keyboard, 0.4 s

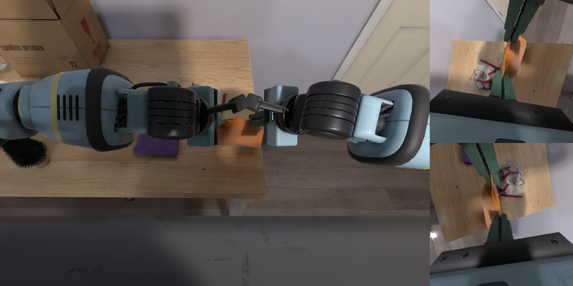R 95 398 311, -34 77 54, 0 -57 82, 3. L 10 397 312, 35 76 55, 0 58 -81, 3. Base. Head 0 58. Camera 1336, 0 85 53, 100 0 0

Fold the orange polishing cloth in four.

R> a1 r42 w23 k9 x3 L> a1 r41 w22 k8 x3
